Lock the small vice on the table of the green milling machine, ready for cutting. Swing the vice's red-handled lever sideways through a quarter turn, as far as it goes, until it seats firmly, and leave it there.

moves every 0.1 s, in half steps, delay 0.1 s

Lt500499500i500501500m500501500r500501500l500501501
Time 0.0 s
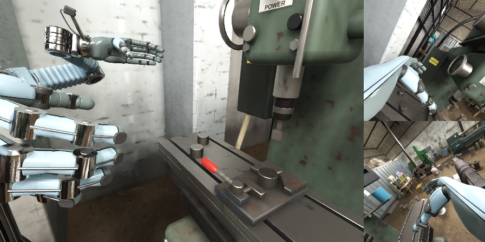C519 R475515295580529553554505416108t516523626i525655627m507655627r489656622l472656603e381498240 L472497401581531449445506416108t516477626i525345627m507345627r489344622l472344603e399514458

L511510495508502506500t500492502i500512500m500512500r500512500l500508503
L527528485523504514500t500490502i500512500l500509503
L543546476531506518500t500489500i500512500m500512500r500512500l500511501
R499500498 L554560471531506520500t500489499i500512500m500512500r500512500l500511499
L558570470531506520500t500490499i500512500m500512500r500512500l500511499
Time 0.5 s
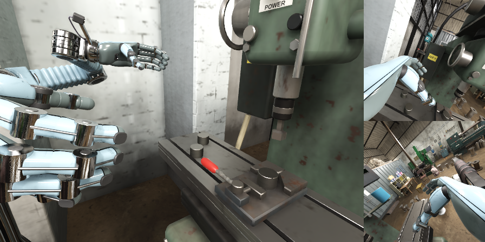C519 R475515295580529553554505416108t516523626i525655627m507655627r489656622l472656603e381498240 L479506397575548454442514420091t516466628i525359627m506358627r489358622l472357607e403515456

L558572470532506517500t500492499i500512500m500512500r500512500l500511499
L558572470532506517500t500493499i500505500m500505500r500505500l500505500
L557574468531506520500t500490500i500505500m500505500r500505500l500504500
L555576468531506520500t500497500i500502500m500501500e536522462
L554576471533506519500t500491501i500508500m500505500
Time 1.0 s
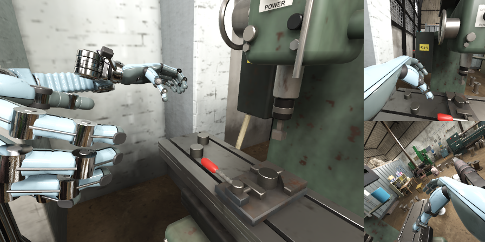C519 R475515295580529553554505416108t516523626i525655627m507655627r489656622l472656603e381498240 L495527390561573468434525430064t516453628i525372627m506372627r489372622l472369606e415523446

L554576471533506519500t500498500i500502500m500501500
L553578469531506520500t500490500i500506500m500504500
L553578469531506518500t500499499i500497500m500499500
L554580471531506518500
L546572473531506520500e527512450
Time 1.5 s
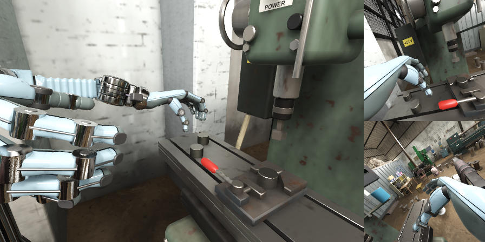C519 R475515295580529553554505416108t516523626i525655627m507655627r489656622l472656603e381498240 L511552382542591493423531444055t516447628i525375627m506374627r489373622l472370606e427531431

L539560476531506520500t500502500
L525540486522506512500
L509518495510504505500
L500502500
hold
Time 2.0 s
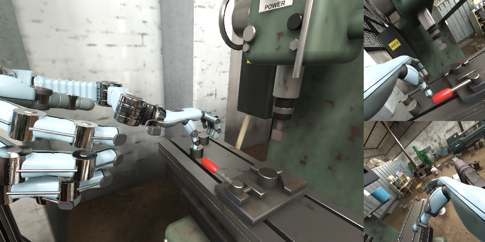C519 R475515295580529553554505416108t516523626i525655627m507655627r489656622l472656603e381498240 L516561380532594507418531452058t516448628i525374627m506374627r489373622l472370606e430532423

hold
L504514501
L511536501
L513556500
L512566498
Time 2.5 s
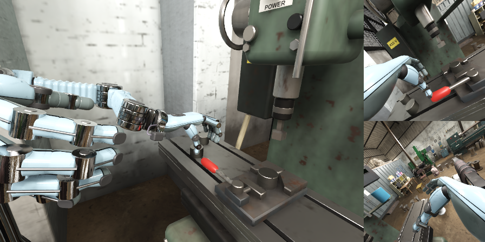C519 R475515295580529553554505416108t516523626i525655627m507655627r489656622l472656603e381498240 L518568380532595507418531452058t516448628i525374627m506374627r489373622l472370606e430536422

L508568498
L501566498e496526493
L493556496
L483544491
L471530486500502500500
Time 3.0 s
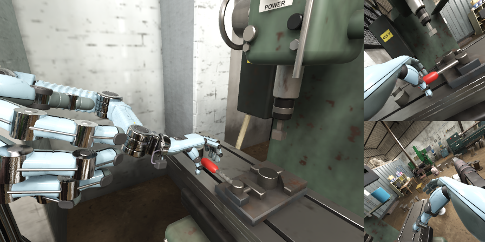C519 R475515295580529553554505416108t516523626i525655627m507655627r489656622l472656603e381498240 L518585378532594507418531452058t516448628i525374627m506374627r489373622l472370606e429544419

L461516483
L453504477498502501500
L446500466498506501500
L443498457501508502500e499504496
L444498446501508502500i500504500e504504486
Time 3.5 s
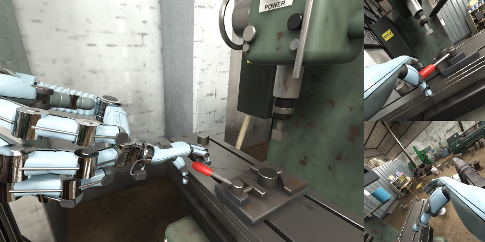C519 R475515295580529553554505416108t516523626i525655627m507655627r489656622l472656603e381498240 L505587371532595505416531455060t516448628i525371627m506373627r489373622l472370606e428547420

L451498436498510501500i500505500e506510473
L459498429498510501500i500506500e508512464
R498498501 L470498423500510500500e511510453
L480498420500510500500i500505500
L492498425500510500500i500505500
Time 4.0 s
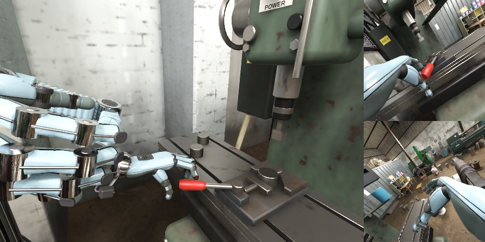C519 R475515295580529553554505416108t516523626i525655627m507655627r489656622l472656603e381498240 L496587352532595502413531461058t516448628i524373627m506373627r489373622l472370606e430550410

L502498437500508500500
L506498450500506500500
L507498460499506498500
L507498469i501501500
L508498477500504500500
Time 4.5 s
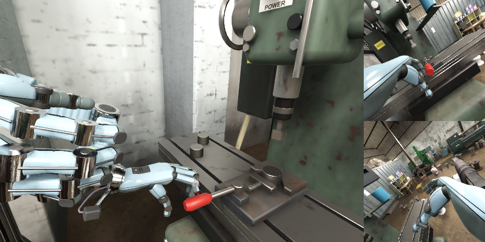C519 R475515295580529553554505416108t516523626i525655627m507655627r489656622l472656603e381498240 L497587340533594501412531465057t516448628i524376627m506373627r489373622l472370606e431551400

L505498484500504500500i501500500
R499500498 Li502499501
hold
Li502498501
R499500498 Lt500501500i502497500r500499500l500499500
R499500498 L498484501500506500500t500513499i503484499m500488500r500487500l500487500
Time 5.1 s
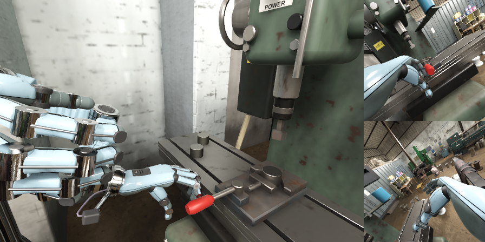C519 R475515295580529553554505416108t516523626i525655627m507655627r489656622l472656603e381498240 L498587339533594500412531465057t516448628i524376628m506373627r489373622l472370606e431551399

L489462518500510500500t500520500i503468498m500478499r500477500l500477500e506474540
L480434529500514500500t501522500i503467497m500474500r500474500l499474494e506458561
L475418533500518500500t500517499i501476496l500488496e502452568
R499498502 L468410533502522499500t500513498i498496500e498448570
R501500502 L462412533502522501500i498504502e493446573
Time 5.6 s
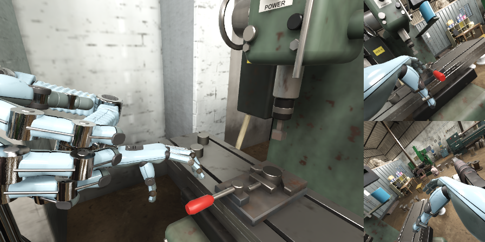C519 R475515295580529553554505416108t516523626i525655627m507655627r489656622l472656603e381498240 L492570345533594495408532478108t516474627i527338625m507345628r489344623l472343602e432541414

L456424532501522502500l500501501
L452440529500520500500t500501500i499503501
L465464521500514500500
L486486509t500499500
L499496498501502502500i500501500
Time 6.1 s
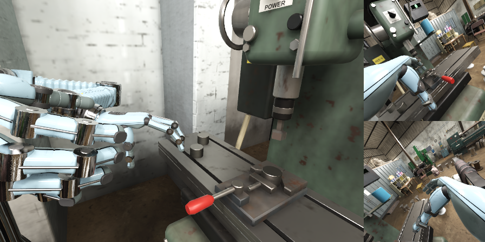C519 R475515295580529553554505416108t516523626i525655627m507655627r489656622l472656603e381498240 L482557351532594490405531492108t516477627i525344627m507345628r489344623l472344603e428533428

R499500498
L500498500
hold
hold
hold
